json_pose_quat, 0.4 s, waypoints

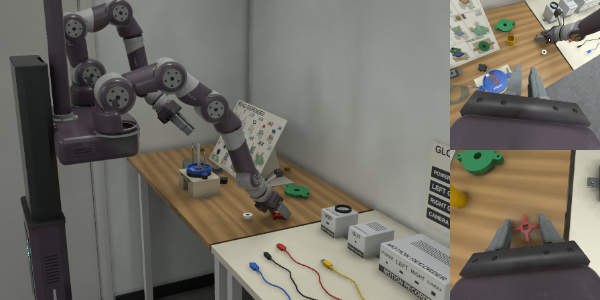R 610 -178 22, 66 21 -72, 31 -95 0, 56. L 388 96 272, 60 -44 -67, -60 -80 0, 18. Base. Camera -287 -1708 803, 39 87 -30, 91 -41 0
{"right": {"position": [0.610, -0.178, 0.022], "rotation": [0.058, -0.916, -0.146, -0.369], "gripper": 0.056}, "left": {"position": [0.388, 0.096, 0.272], "rotation": [0.126, 0.867, -0.288, 0.386], "gripper": 0.018}, "base": [0.000, 0.000, 0.000]}

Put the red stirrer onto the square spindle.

{"right": {"position": [0.611, -0.179, 0.030], "rotation": [0.058, -0.917, -0.145, -0.368], "gripper": 0.045}}
